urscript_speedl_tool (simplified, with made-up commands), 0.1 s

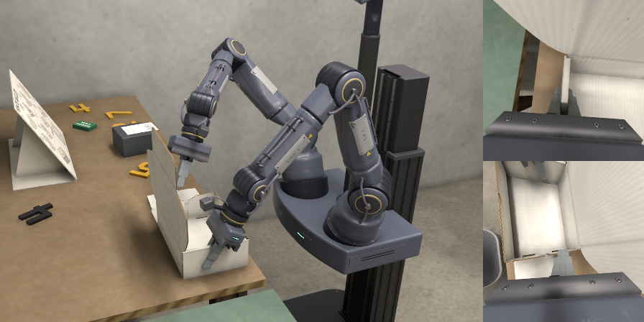R -152 719 1358, -24 83 -51, -86 -42 -28, 0. L -67 807 1119, -47 87 -17, -37 -2 93, 9. Base. Camera 844, 1 43 90, 100 -2 0

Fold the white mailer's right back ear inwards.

right: speedl(in_tool([-0.084, 0.044, -0.062, -0.05, 0.03, 1.37]), a=5)
right: rq_move(255)
left: speedl(in_tool([0.000, -0.001, 0.000, -0.10, 0.02, -0.06]), a=5)
left: rq_move(255)
set_base([0.000, 0.000, 0.00])
